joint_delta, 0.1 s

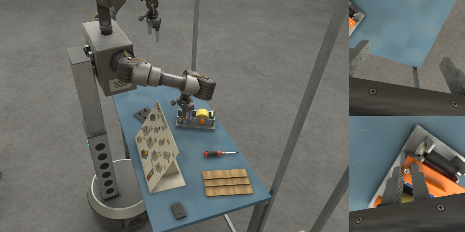R joints 75 31 -105 113 -73 -20 157, 414 -210 938, 0 0 -100, -23 97 0, 15. L joints 136 24 -96 130 -71 40 -160, 361 140 1333, 0 0 -100, 0 100 0, 110. Torso joints 901. Base. Camera -248 -1452 2124, 33 69 -64, 91 -42 0

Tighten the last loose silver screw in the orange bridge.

R501500500500500501500504 B500500500
